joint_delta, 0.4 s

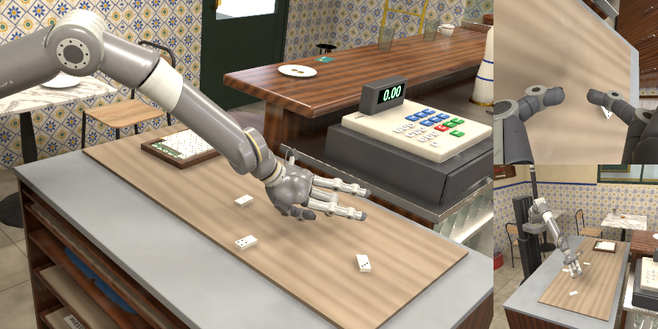R joints 36 58 11 72 49 8 -28, 848 -379 78, 72 -17 -67, 31 -79 53, 30, tips 0 -28 158, 30 125 157, 0 26 160, -30 125 157. Torso joints 827. Base. Camera 80 -1200 738, 49 75 -44, 85 -52 7

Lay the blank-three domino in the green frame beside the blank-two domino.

R566632506290602612583499t500500500i500499501m500499500r500500500 B500500500
